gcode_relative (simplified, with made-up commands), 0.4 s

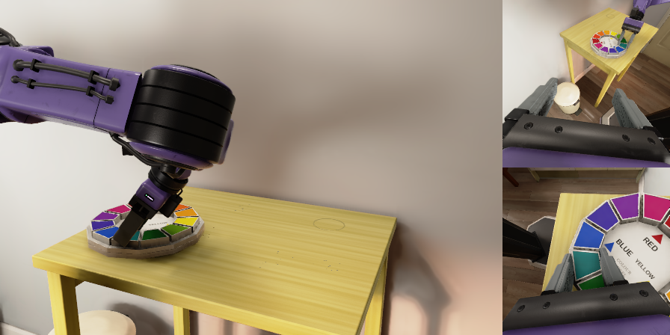R 256 -394 42, 21 55 -81, 94 -35 0, 44. L 447 36 250, 5 -83 -56, -99 1 -10, 94. Camera -555 -445 382, 94 -21 -27, -22 -98 0

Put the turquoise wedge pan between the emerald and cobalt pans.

T1 G91 G1 X0.2 Y0.0 Z-0.5 A0.0 B0.0 C0.0 S67.2
